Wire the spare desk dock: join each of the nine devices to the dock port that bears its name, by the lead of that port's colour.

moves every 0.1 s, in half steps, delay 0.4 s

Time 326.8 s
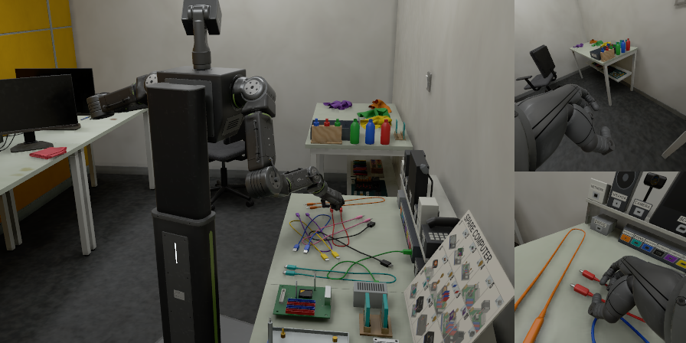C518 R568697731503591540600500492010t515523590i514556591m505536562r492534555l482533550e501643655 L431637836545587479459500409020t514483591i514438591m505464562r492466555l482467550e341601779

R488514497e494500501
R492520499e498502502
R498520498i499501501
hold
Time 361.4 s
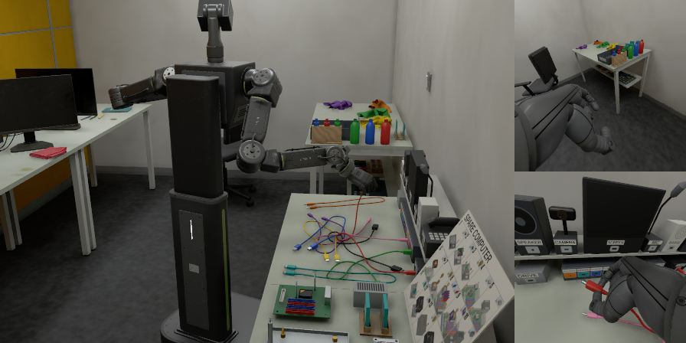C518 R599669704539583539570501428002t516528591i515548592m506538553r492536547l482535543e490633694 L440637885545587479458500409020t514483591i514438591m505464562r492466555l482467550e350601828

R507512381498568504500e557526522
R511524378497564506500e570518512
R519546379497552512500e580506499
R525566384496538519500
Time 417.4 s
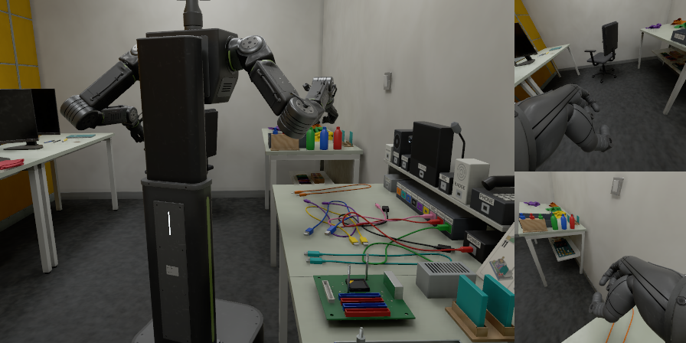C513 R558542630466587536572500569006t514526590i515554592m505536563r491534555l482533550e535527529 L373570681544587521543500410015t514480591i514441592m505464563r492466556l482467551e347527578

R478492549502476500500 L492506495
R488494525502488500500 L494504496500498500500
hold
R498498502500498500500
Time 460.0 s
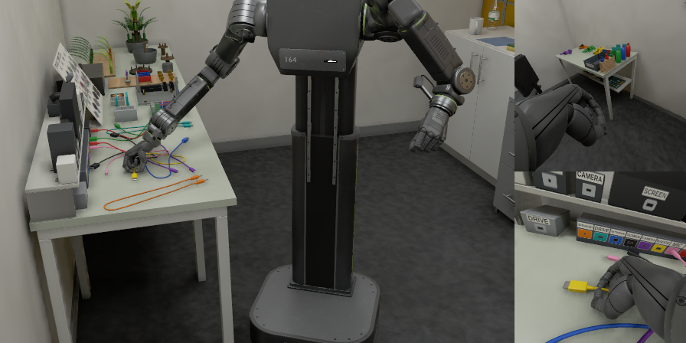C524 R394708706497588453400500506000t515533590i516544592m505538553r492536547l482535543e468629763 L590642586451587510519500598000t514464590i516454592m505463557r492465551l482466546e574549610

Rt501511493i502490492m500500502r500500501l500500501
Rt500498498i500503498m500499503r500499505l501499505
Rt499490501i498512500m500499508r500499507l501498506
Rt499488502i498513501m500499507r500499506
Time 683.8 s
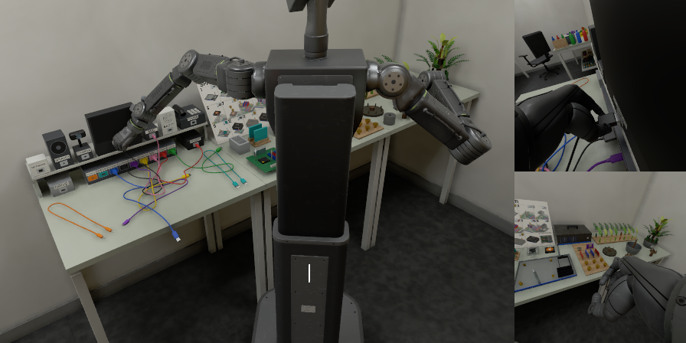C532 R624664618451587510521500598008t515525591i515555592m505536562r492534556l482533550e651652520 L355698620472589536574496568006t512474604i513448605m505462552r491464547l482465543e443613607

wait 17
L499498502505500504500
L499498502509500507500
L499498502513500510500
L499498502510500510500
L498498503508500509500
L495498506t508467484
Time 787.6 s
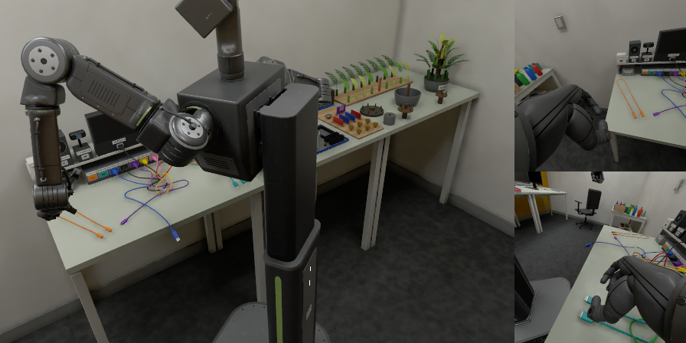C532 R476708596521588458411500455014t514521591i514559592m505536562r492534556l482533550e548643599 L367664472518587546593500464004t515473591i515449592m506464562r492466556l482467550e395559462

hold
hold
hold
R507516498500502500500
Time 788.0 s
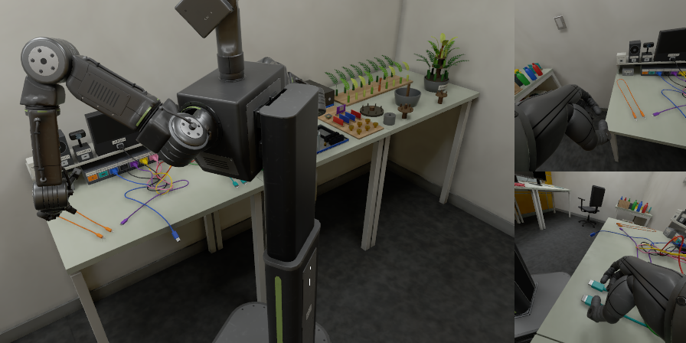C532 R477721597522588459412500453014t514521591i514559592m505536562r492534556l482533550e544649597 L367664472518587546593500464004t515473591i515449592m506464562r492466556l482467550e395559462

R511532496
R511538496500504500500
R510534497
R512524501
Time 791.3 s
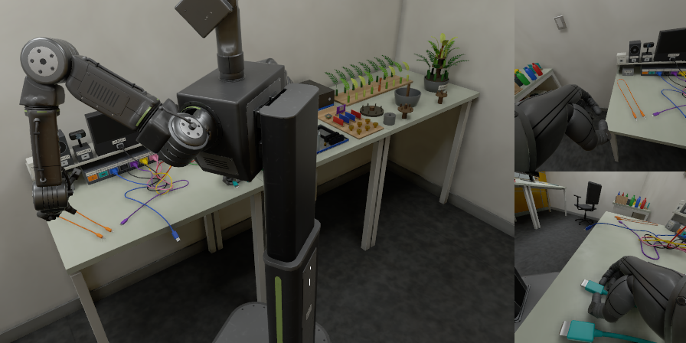C532 R469731593521588457410501456006t515525590i515551591m505536562r492534555l482533550e537657595 L367665472518587546593500464004t515473591i515449592m506464562r492466556l482467550e395559462

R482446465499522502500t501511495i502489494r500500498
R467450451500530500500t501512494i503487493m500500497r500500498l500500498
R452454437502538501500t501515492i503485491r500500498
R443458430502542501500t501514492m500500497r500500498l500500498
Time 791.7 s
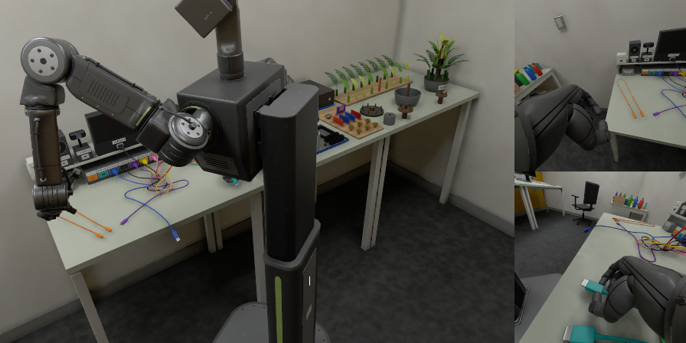C532 R469725592520588456408501460005t515526590i515551591m505536558r492534553l482534547e541653596 L367664472518587546593500464004t515473591i515449592m506464562r492466556l482467550e395559462

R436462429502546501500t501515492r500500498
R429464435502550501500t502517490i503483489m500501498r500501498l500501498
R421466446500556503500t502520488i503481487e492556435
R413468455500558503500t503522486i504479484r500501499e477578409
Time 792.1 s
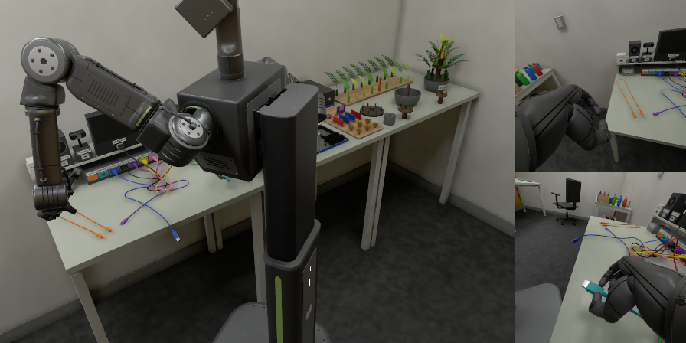C532 R461716582510588454402501480004t515526590i516550592m505536555r492533550l482534545e546651593 L367664472518587546593500464004t515473591i515449592m506464562r492466556l482467550e395559462

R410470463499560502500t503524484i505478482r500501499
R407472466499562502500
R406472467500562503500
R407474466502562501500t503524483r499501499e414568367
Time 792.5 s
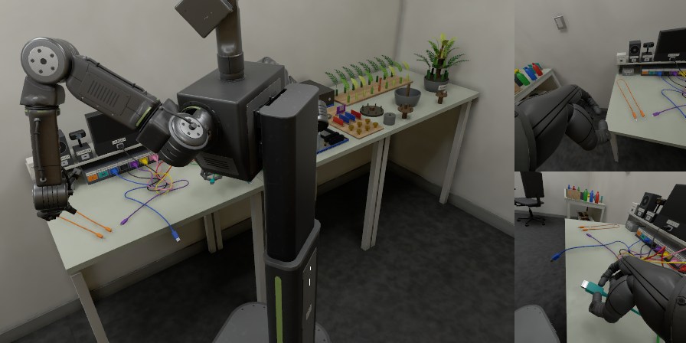C532 R447711571495589454401501513005t515526591i516550592m505537553r492534548l482535543e545660583 L367664472518587546593500464004t515473591i515449592m506464562r492466556l482467550e395559462

R407474466501562498500e409552393
R409474464500560500500e408538420
R416476467502556501500e414526445
R430478473502548501500e421518461
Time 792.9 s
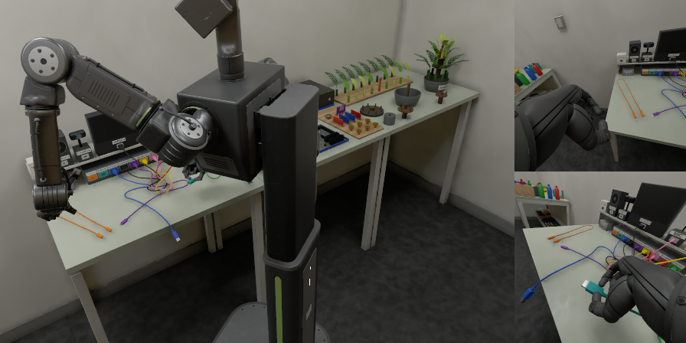C532 R429706565477588459413500549005t515526591i515550592m505537553r492535547l482535543e533675560 L367664472518587546593500464004t515473591i515449592m506464562r492466556l482467550e395559463

R449484481502536501500e439512475
R464488487500526500500e455508483
R482494494t502522484i505479484
R494496498t501518488i504483489m500501499r500501499l500501499
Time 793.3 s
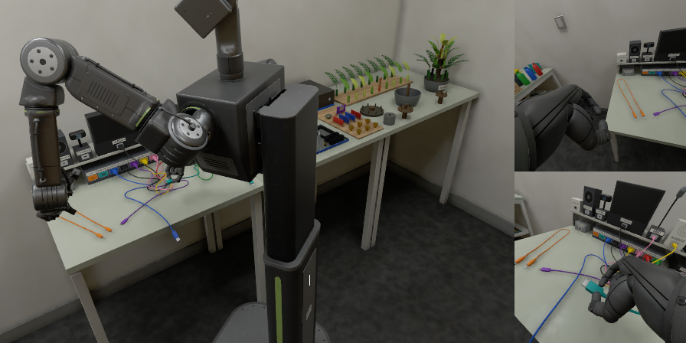C532 R413701560465588469435500576005t516526591i515550592m505537553r491536547l482535543e518680548 L367665472518587546593500464004t515473591i515449592m506464562r492466556l482467550e395559462

Rt500514491i503487492m500501498
R503500500502500501500t499511493i502489494
hold
R503500500m500500501
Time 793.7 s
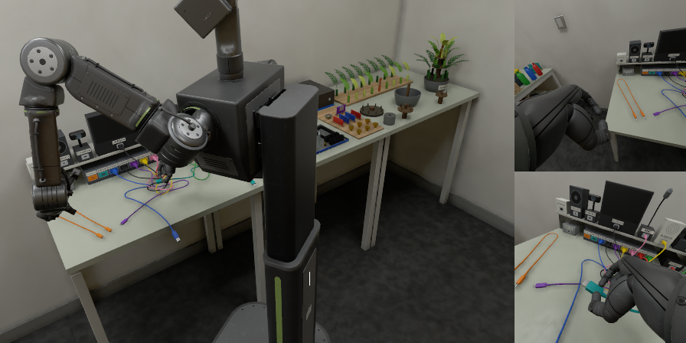C532 R408700558462589474444500583005t516527591i515550592m505538553r491536547l482535543e512681546 L367665472518587547593500464004t515473591i515449592m506464562r492466556l482467550e395559462

hold
hold
hold
hold
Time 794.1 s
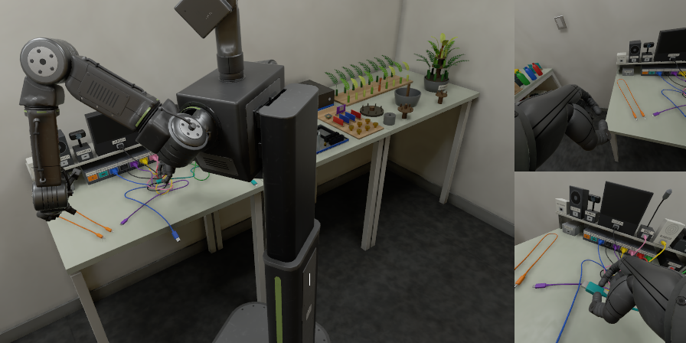C532 R408700558461589474444499583006t514526590i515550592m505538552r491536546l481536542e512681545 L367665472518587547593500464004t515473591i515449592m506464562r492466556l482467550e395559462

hold
hold
hold
hold
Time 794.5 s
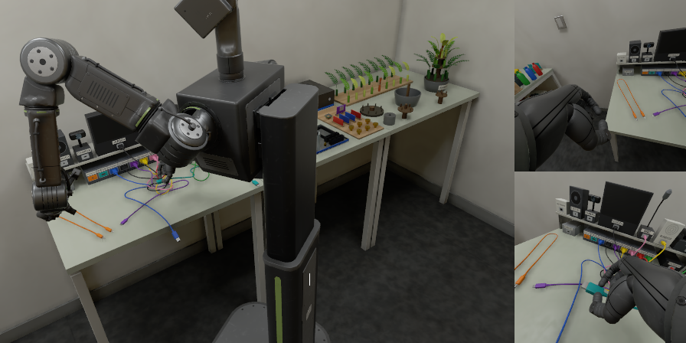C532 R408700558461589474444499583006t514526590i515550592m505538552r491536546l481536542e512681545 L367665472518587547593500464004t515473591i515449592m506464562r492466556l482467550e395559462

hold
hold
R503498502
R505498504t502511495i503489493r500500501l500499501 B501501500
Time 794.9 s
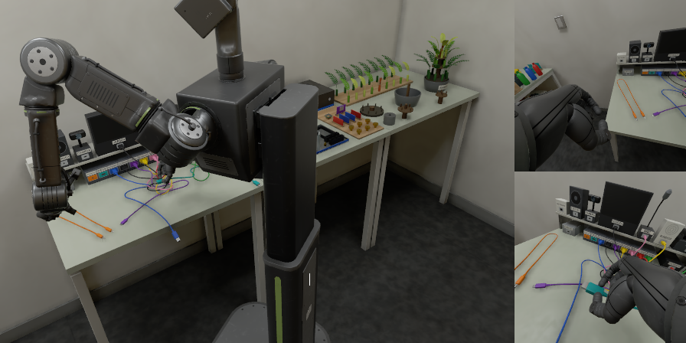C532 R408700558461589474444499583006t514526590i515550592m505538552r491536546l481536542e512681545 L367665472518587547593500464004t515473591i515449592m506464562r492466556l482467550e395559462

R509498505 B501502501
R511500506 B502503501
R512500507t502512495i498487493 B502504502
R514500508500502500500 B503504502
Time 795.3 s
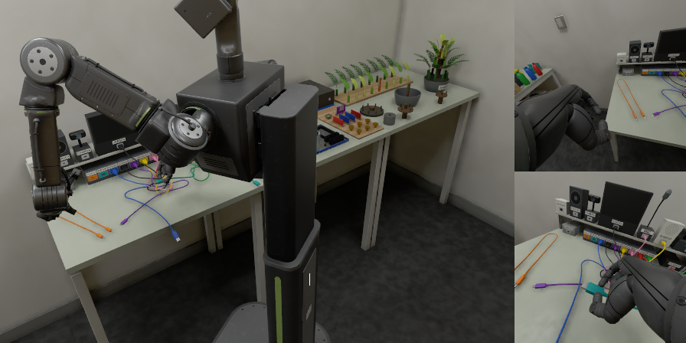C532 R408700558461588474444499583005t514526590i516550592m505538552r491536546l481536542e512681546 L367664472518587547593500464004t515473591i515449592m506464562r492466556l482467550e395559462

R515498510 B504505502
R519498512t503513493 B504506502
R522500514 B504507503
R525500514500502500500 B505507504
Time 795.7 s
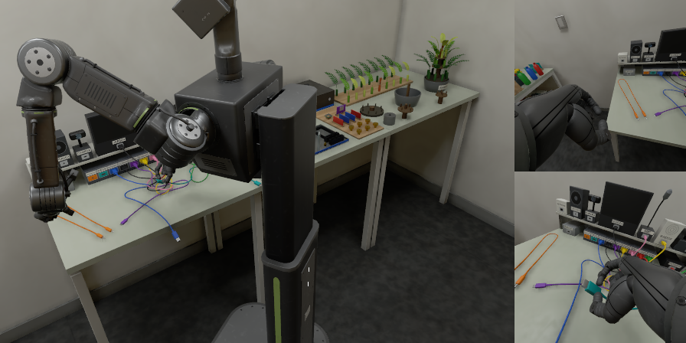C532 R408700558461589474443499582005t514526591i517550592m505538552r491536547l481535543e512681545 L366665470518587547594500465004t515473591i515449592m506464562r492466556l482467550e393559461

R526498515 B505508504
R526498518 B506509503
R528500519500502500500 B506509503
R529500518 B506510504
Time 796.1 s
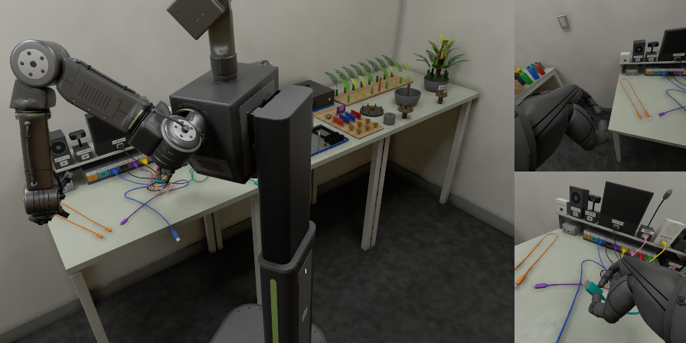C532 R408700558461588474444499583006t515526591i515549592m505538552r491536547l481535543e512680545 L363665467517587547594500466004t515473591i515449592m506464562r492466556l482467550e391559458

R532500520500504500500 B507510505
R534498522 B508511505
R536500523 B508511505
R536500526500502500500 B507512505
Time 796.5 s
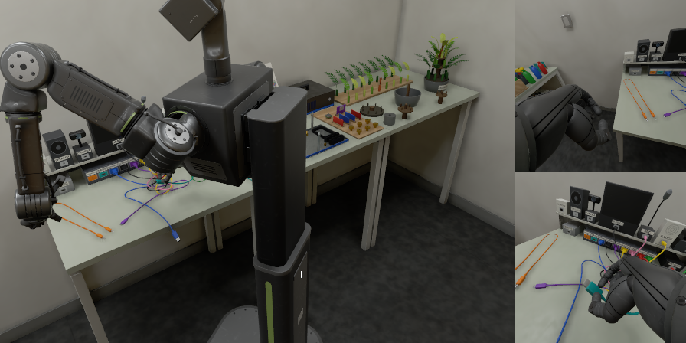C532 R408700558461588474443500582006t515526591i515549592m505538552r491536547l481535543e512679544 L359665464517587547594500467004t515473591i515449592m506464562r492466556l482467550e387559455

R539500525 B508513506
R540498526500504500500e537486521 B508513506
R539500525e538484520 B509513506
R540500526500504500500 B509513505
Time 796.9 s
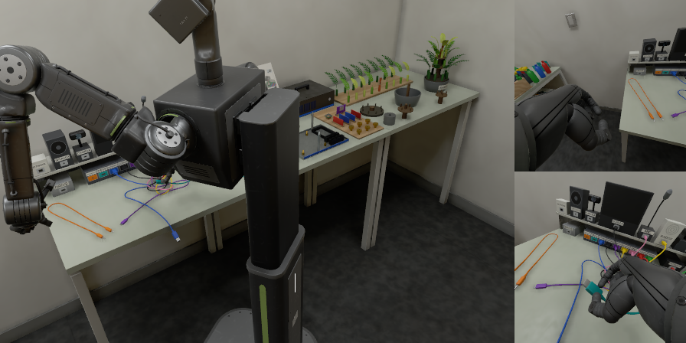C532 R408700558461588474444500583006t515526591i515549592m505538552r491536547l481535543e512677543 L355665459516587547595500468004t515473591i515449592m506464562r492466556l482467550e383559450

R542500528 B509514506
R543500529500504500500 B509514506
R543498529 B509515506
R543498529 B510515506
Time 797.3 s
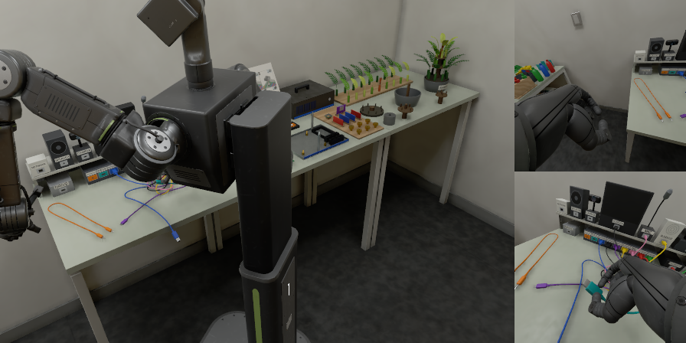C532 R407700558461588474444500583006t515526591i515549592m505538552r491536547l481535543e513674543 L350664453515587547595500470004t515473591i515449592m506464562r492466556l482467550e378559445

R543498529500502500500 B510514506
R543500529500504500500 B510514506
R545500530 B509515506
R546500529501504498500 B509515507
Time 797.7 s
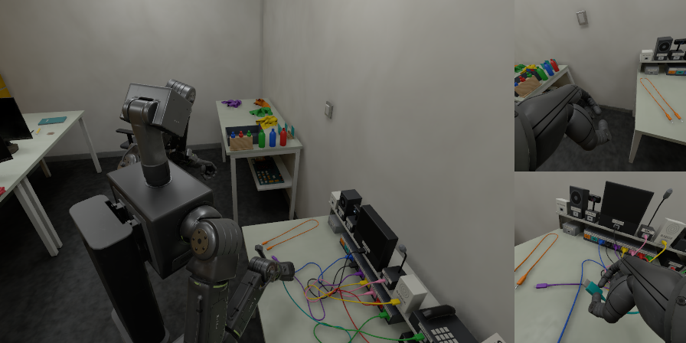C533 R524721415491588546598500519006t515526591i515549592m505538552r491536547l481535543e468691324 L447686518538587468436500423004t515473591i515449592m506464562r492466556l482467550e429581494

R507500448 B509514507
R509500449500504500500e498464458 B510514506
R509500449500504500500 B510515506
R509500449 B509514506
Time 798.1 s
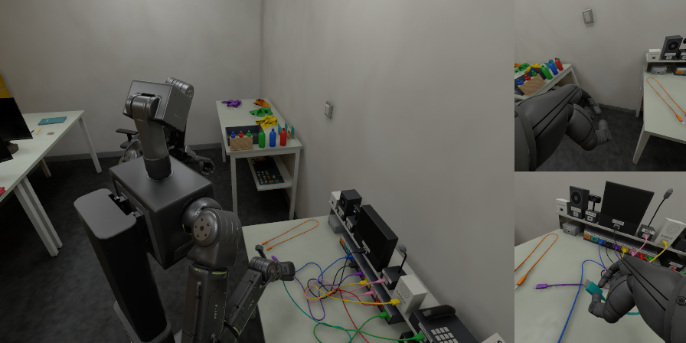C533 R524721414491588546598500519006t515526591i515549592m505538552r491536547l481535543e467686324 L444686525539587468437500422004t515473591i515449592m506464562r492466556l482467550e426581502

R509498451 B509514506
R507498450500504500500 B509514506
R508500453 B509513506
R508500454500504500500 B508512505
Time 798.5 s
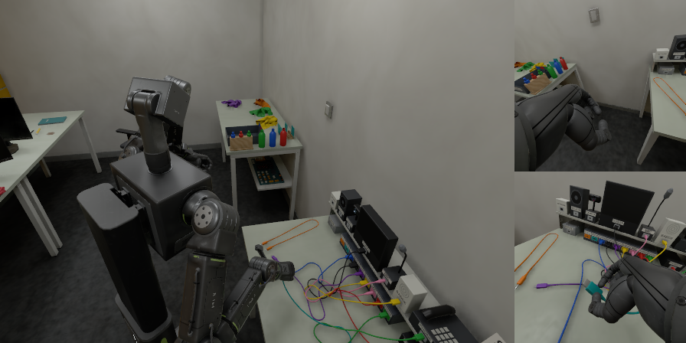C533 R524722415491588546598500519006t515526591i515549592m505538552r491536547l481535543e466679325 L440686532539587469438500421004t515473591i515449592m506464562r492466556l482467550e422581509

R508500454 B508512505
R508500454501502498500 B508513505
R507500458501502498500 B508512505
R506498460500504500500 B507511505
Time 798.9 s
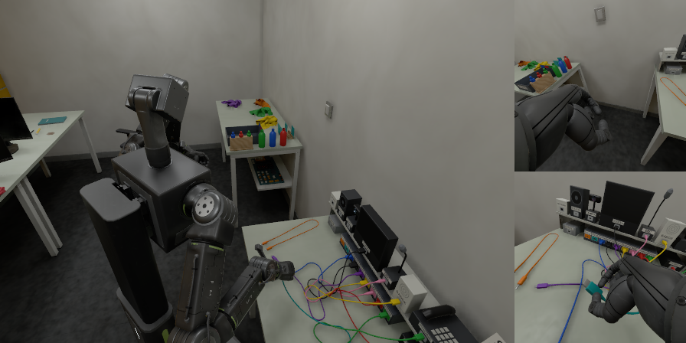C533 R524721415491588546598500519006t515526591i515549592m505538552r491536547l481535543e465673327 L436686539540587470440500420004t515473591i515449592m506464562r492466556l482467550e419581515

R506498462 B507510505
R506500462 B506510504
R505500464500502500500 B506509504
R504500468 B506509504
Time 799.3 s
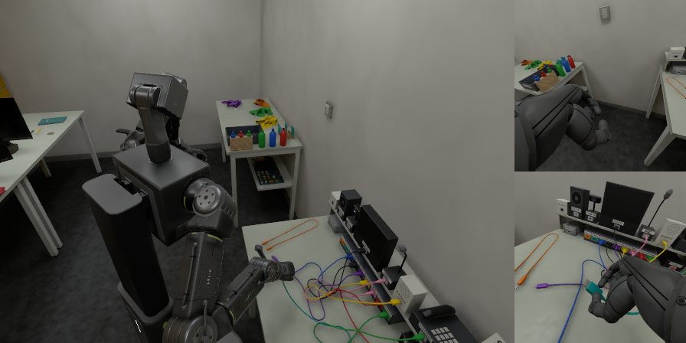C533 R524721415492588546598500519006t515526591i515549592m505538552r491536547l481535543e463666329 L432686545540587470441500419004t515473591i515449592m506464562r492466556l482467550e416581521

R504498470 B506508504
R505500474498502499500e487486493 B505508503
R505500474e477496500 B504507503
R504500476500502500500e469504507 B504506502
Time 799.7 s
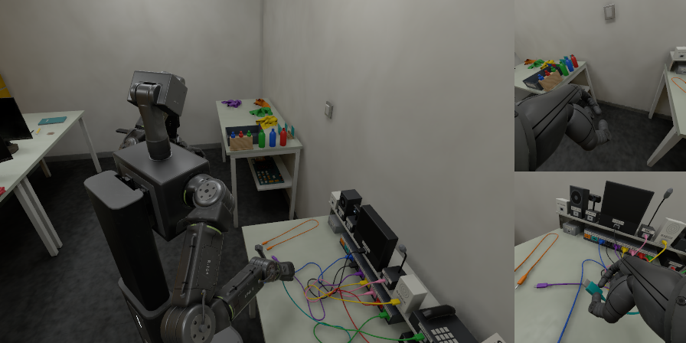C533 R524721414491588546598500519006t515526591i515549592m505538552r491536547l481535543e462661332 L429686550541587471442500419004t515473591i515449592m506464562r492466556l482467550e413581526

R502500478e471504507 B503505502
R503500482e476504506 B503504502
R502500486501502498500 B502503502
R501498488 B502503501
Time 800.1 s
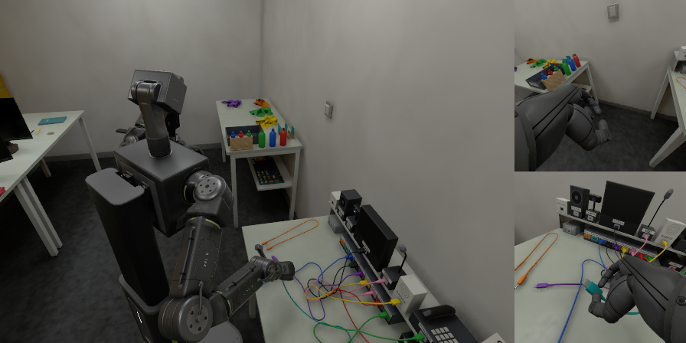C533 R524721414491589545598500519006t515526591i515549592m505538552r491536547l481535543e459659335 L427686554541587471443500418004t515473591i515449592m506464562r492466556l482467550e411581529

Re491500502
R500498494 B501502501
R502500494e496502501
R502500492e498502501
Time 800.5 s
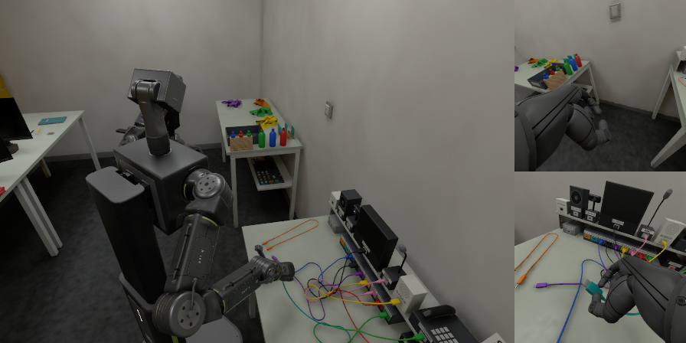C533 R524721414492588546598499518006t515526591i515549592m505538552r491536547l481535543e455660338 L426686555541587472443500418004t515473591i515449592m506464562r492466556l482467550e410581531

R502500492e496502501 B501500500
R503500490e493502502 B502501500
R501500490e489502503 B503502501
R499498487e484502506 B503503502
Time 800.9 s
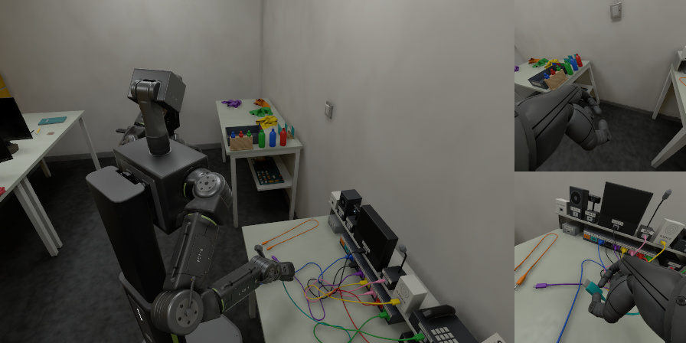C533 R524721414492589546598499518006t515526591i515549592m505538552r491536547l481535543e455660339 L425686556541587472443500418004t515473591i515449592m506464562r492466556l482467550e410581532

R498498485e482502508 B503504502
R499498481e479504509 B504505502
R500500477500502500500e477504509 B505505503
R500500475e475504510 B506505503
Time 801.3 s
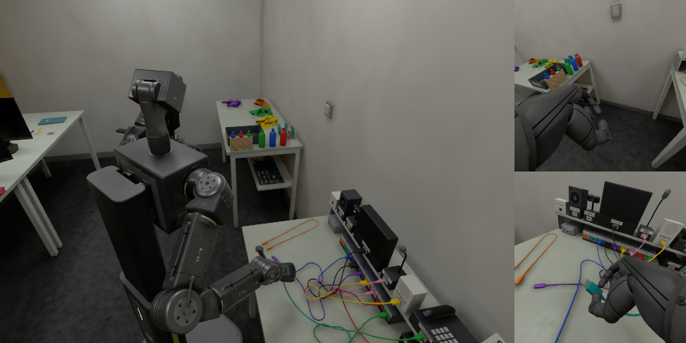C533 R525722414492588546598499519006t515526591i515549592m505538552r491536547l481535543e453660340 L425686557541587472444500417004t515473591i515449592m506464562r492466556l482467550e409581533

R501500473e473502509 B506506503
R501500471500502500500e472504511 B507507503
R500500469e472504511 B508508504
R498498467500502500500e472504511 B508508504
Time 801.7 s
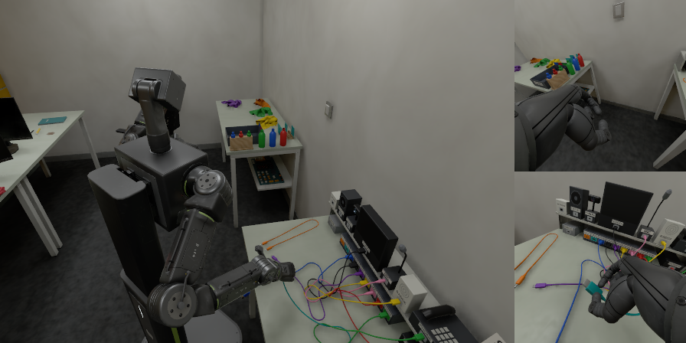C533 R525721414492589546598499519006t515526591i515549592m505538552r491536547l481535543e449661345 L423686560541587472444500417004t515473591i515449592m506464562r492466556l482467550e408581536

R499498465500502500500e472502511 B508508505
R500500461500502500500e474502512 B509509505
R501500457500502500500e477500510 B510509505
R501500457500504500500e477500510 B510510505
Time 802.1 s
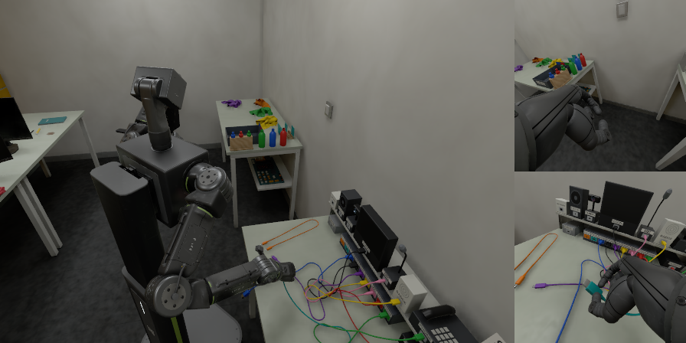C533 R525721414492588546598500519006t515526591i515549592m505538552r491536547l481535543e445661352 L422686565542587473445500416004t515473591i515449592m506464562r492466556l482467550e406581540

R501500457e479502511 B510510505
R500500452e479500509 B511511505
R500498451500502500500e483500508 B511511506
R500500451500504500500e484498506 B511511506
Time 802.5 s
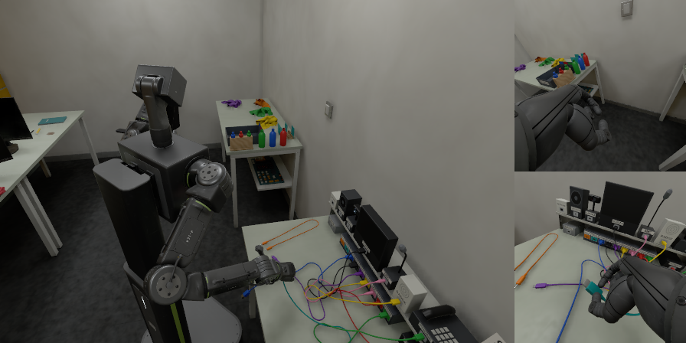C533 R525721414491588546598500519006t515526591i515549592m505538552r491536547l481535543e441661360 L419686570542587473446500416004t515473591i515449592m506464562r492466556l482467550e404581545

R500500451e486500507 B511511506
R501500449500504500500e488498505 B512512506
R501500447e490500506 B512512506
R501500447498504499500e491498504 B512512506
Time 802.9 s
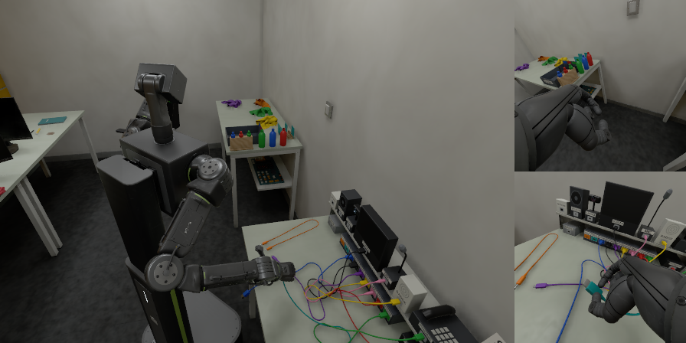C533 R525721414491588546598500519006t515526591i515549592m505538552r491536547l481535543e438661368 L416686577542587474448500415004t515473591i515449592m506464562r492466556l482467550e402581552

R501500447498504499500e493498502 B512512507
R501500447e496498501 B513512507
R499500446500504500500 B513512507
R502498445 B512512506
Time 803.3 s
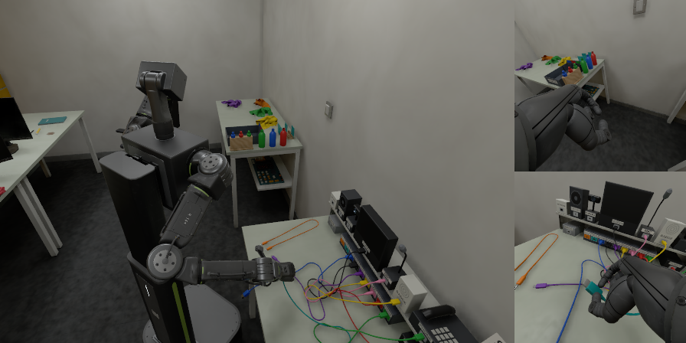C533 R525721414492588546598500519006t515526591i515549592m505538552r491536547l481535543e437661376 L412686584543587475449500414004t515473591i515449592m506464562r492466556l482467550e399581559

R501500447500504500500 B512512506
R502498445 B512512506
R499500446500504500500 B512512507
R501500447 B512512506
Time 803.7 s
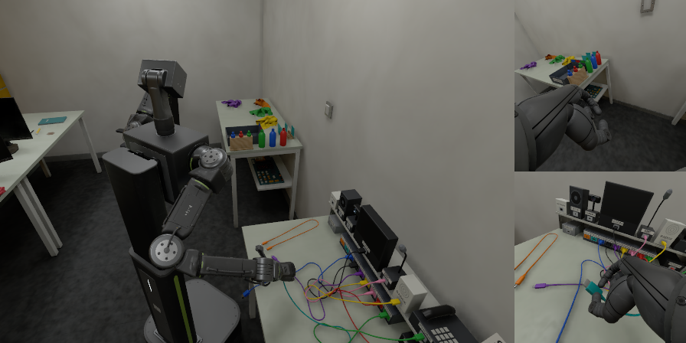C533 R525722414492588546598500519006t515526591i515549592m505538552r491536547l481535543e436660385 L409686592543587476451500413004t515473591i515449592m506464562r492466556l482467550e395581566

R501500449 B512512506
R503500449500502500500 B512512506
R500500451500504500500t502515492i503487491 B512511506
R500500451t502514493i502488492 B511511506
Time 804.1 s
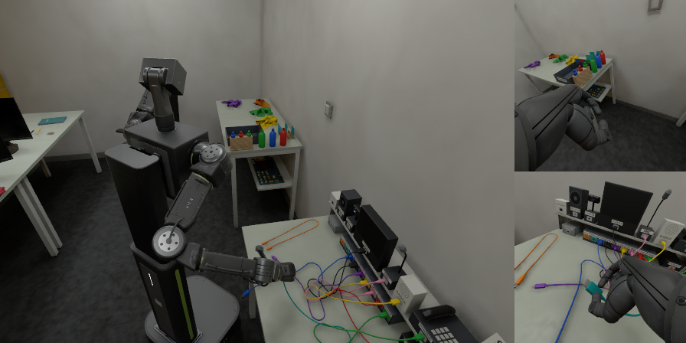C533 R525721413492588546598499519006t515526591i515549592m505538552r491536547l481535543e436660392 L405686599544587476453500412004t515473591i515449592m506464562r492466556l482467550e392581573

R500500452 B511511506
R501498455500502500500 B510510505
R501500457498504499500 B510510505
R502500459i497488491 B509509505
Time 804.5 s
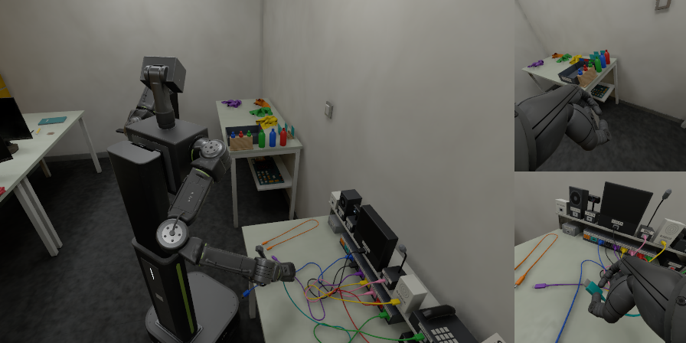C533 R525721413492588546598499519006t516526591i516549592m505538552r491536547l481535543e437660399 L401686606544587477454500411004t515473591i515449592m506464562r492466556l482467550e389581579

R500500461 B509509505
R501500463500502500500 B509508504
R501500463t503515492i502489494 B509508504
R500500467500502500500 B508508504
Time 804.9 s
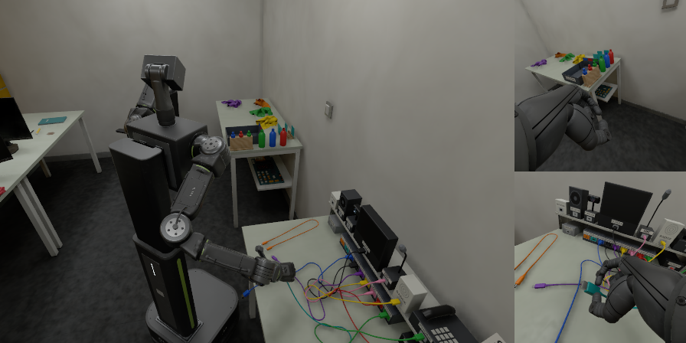C533 R525721413492589546598499519006t515526591i517549592m505538552r491536547l481535543e439661405 L397686612545587478456500410004t515473591i515449592m506464562r492466556l482467550e386581585

R500500469 B507507504
R499498471500502500500 B506506503
R501498473 B505506503
R500500475499502502500 B505505503
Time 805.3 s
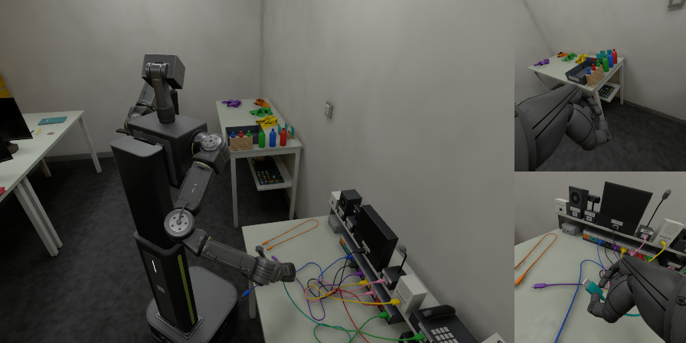C533 R525722413492588546598499519006t516525592i515549591m505538552r491536547l481535543e440661410 L395686616545587478457500410004t515473591i515449592m506464562r492466556l482467550e383581590

R499500479 B505504503
R501500482 B504504502
R502500486 B503503501
R499498489 B502502501
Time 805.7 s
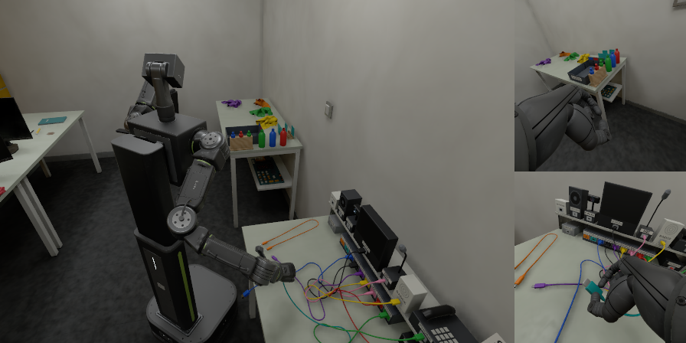C533 R525721413491588546598500519006t517525592i515549591m505538552r491536547l481535543e442661413 L392686620545587479458500409004t515473591i515449592m506464562r492466556l482467550e381581593

R498500491 B502502501
R500500492
hold
hold
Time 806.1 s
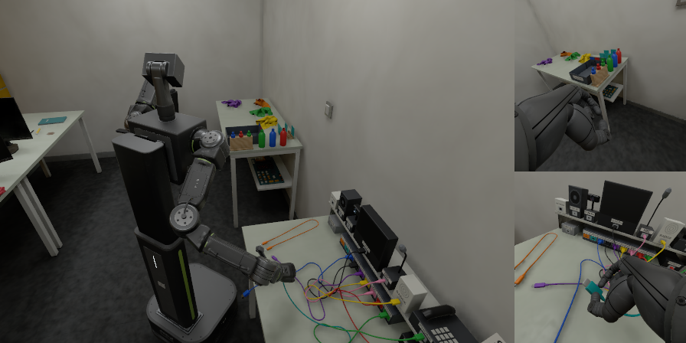C533 R525721413491588546598500519006t517525592i515549591m505538552r491536547l481535543e443661415 L392686621545587479458500409004t515473591i515449592m506464562r492466556l482467550e380581594

hold
R499520502496498499500e501520511
R500542506492498498500e503536519
R501562511488498497500e506544524
R503572511486498496500t501515491
